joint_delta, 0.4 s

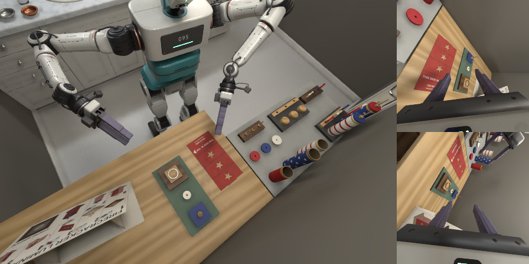R joints 102 121 -99 127 125 -34 36, 422 -384 1099, 81 46 -37, 22 34 91, 66. L joints 128 20 -133 117 33 -28 8, 540 -27 1053, 63 -51 -58, 39 -44 81, 76. Torso joints 382. Base. Camera 750 -334 1762, -31 29 -91, 49 86 10

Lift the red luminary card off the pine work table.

R516300440407484519388500 L428497588478661342710500 B500500500
